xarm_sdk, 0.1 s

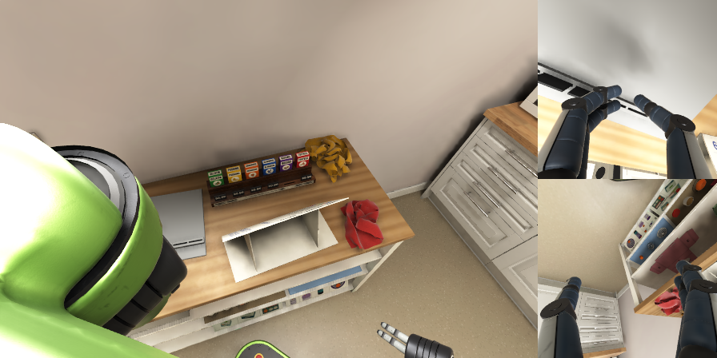R 366 -240 122, 32 17 -93, -1 98 18, 126, tips 0 -75 146, 12 74 147, -12 74 147. L 229 670 88, 6 2 -100, 91 -41 5, 17, tips 0 18 145, 12 -16 147, -12 -16 147. Base. Head 32 52. Camera 95 42 975, 52 33 -79, 53 -85 0
right.set_servo_cartesian([366.5, -239.6, 122.3, 169.4, 18.3, 177.1])
right.set_gripper_position(850)
right.move_thumb(0.0, -74.9, 145.6)
right.move_index(11.5, 73.6, 146.7)
right.move_middle(-11.5, 73.6, 146.7)
left.set_servo_cartesian([228.8, 670.1, 87.8, 177.1, -2.6, 66.1])
left.set_gripper_position(113)
left.move_thumb(0.0, 17.7, 145.1)
left.move_index(11.5, -16.3, 146.7)
left.move_middle(-11.5, -16.1, 146.5)
base.move(0.0, 0.0, 0.0)
head.move(32.0, 52.0)

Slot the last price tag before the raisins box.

right.set_servo_cartesian([366.6, -239.7, 122.2, 169.3, 18.3, 177.1])
left.set_servo_cartesian([184.0, 691.5, 89.6, 176.5, 6.8, 91.1])
left.move_thumb(0.0, 17.8, 145.1)
left.move_index(11.5, -16.9, 146.7)
left.move_middle(-11.5, -16.2, 146.5)
base.move(0.1, -0.1, 0.0)
head.move(31.9, 52.0)
